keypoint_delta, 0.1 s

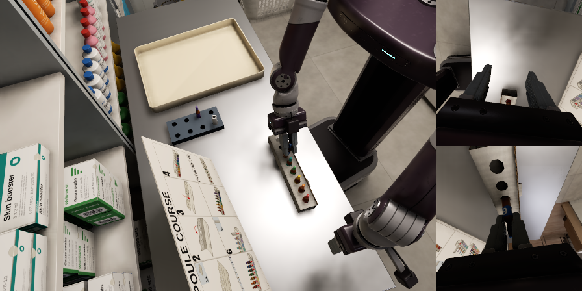R 147 710 370, 13 86 -49, 96 1 27, 15. L 242 672 99, 0 100 -1, -97 0 -25, 62. Base. Camera 794, -8 87 48, 100 9 0

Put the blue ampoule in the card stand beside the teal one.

R500505500504500502495500500 L500500500 B500500500
